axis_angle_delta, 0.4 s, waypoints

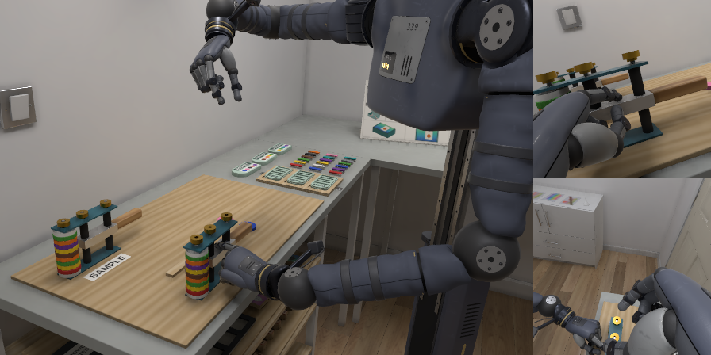R 420 -130 1256, -29 40 -87, 80 60 0, 22, tips 15 21 125, 16 74 126, 6 43 77, -10 40 66, -21 39 60. L 414 -57 885, 3 -68 -73, -64 55 -54, 0, tips 33 -78 94, 31 -118 118, 6 -40 64, -10 -37 59, -22 -38 54. Camera 623 767 1423, -29 -89 -35, -96 29 4

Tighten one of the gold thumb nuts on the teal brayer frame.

right position: 0.2 -0.1 -0.1; rotation: 0.13 0.49 -0.86 0.6; gripper: 9.6; thumb: 0.1 -3.4 -0.2; index: 0.8 3.1 -0.2; middle: 0.1 6.0 4.8; ring: 0.0 0.0 0.0; little: 0.1 0.0 0.0
left position: 0.0 0.1 -0.9; rotation: 0.77 0.62 -0.15 2.0; thumb: 0.0 0.0 0.0; index: -0.9 2.3 0.7; middle: 0.0 0.0 0.0; ring: 0.0 0.0 0.0; little: 0.1 0.1 0.0
